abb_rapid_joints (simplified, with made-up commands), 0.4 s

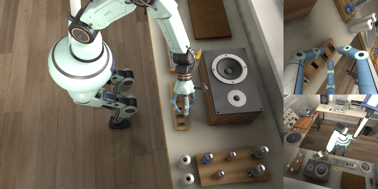R joints 25 29 117 -83 37 -157, 354 -364 69, -3 -70 -71, -88 -32 35, 37, tips 0 -26 147, 23 13 146, -23 14 147. Torso joints 195. Base. Camera 135 -799 1202, 3 43 -90, 99 -11 -2
MoveAbsJ [25.2,29.2,116.8,-83.1,36.5,-157.0], v10, fine, tool0;
g_MoveTo 37.2;
Set_thumb [0.0,-26.3,146.8];
Set_index [22.8,13.3,146.4];
Set_middle [-23.4,13.6,146.7];
Set_torso [194.6];
Set_base [0.0,0.0,0.0];

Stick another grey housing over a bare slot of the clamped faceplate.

MoveAbsJ [26.4,30.6,117.9,-87.6,35.7,-152.7], v50, fine, tool0;
Set_thumb [0.0,-26.1,146.8];
Set_index [22.6,13.1,146.3];
Set_middle [-23.2,13.2,146.6];
Set_base [-0.1,-0.1,0.0];
